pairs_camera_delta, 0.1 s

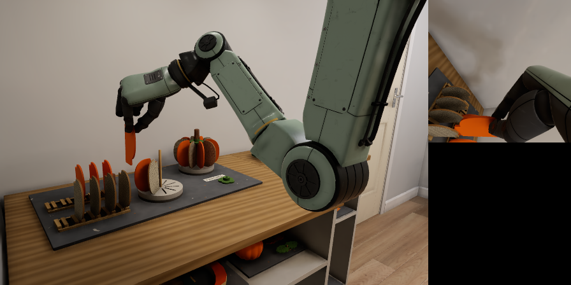R -197 -39 707, -42 64 64, -87 -8 -49, 0, tips 19 43 149, 22 62 150, 8 53 80, -13 50 72. Base. Camera 386, 2 -97 -24

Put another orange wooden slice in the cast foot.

position x=+43 y=+8 z=+12 rotation rx=+0.2 ry=+2.5 rz=-1.8 thumb thumb_x=+1 thumb_y=+7 thumb_z=-2 index index_x=+0 index_y=+0 index_z=-1 middle middle_x=+0 middle_y=+0 middle_z=+0 ring ring_x=+0 ring_y=-1 ring_z=+1 | base forward=+0 left=+0 turn_left=+0.0
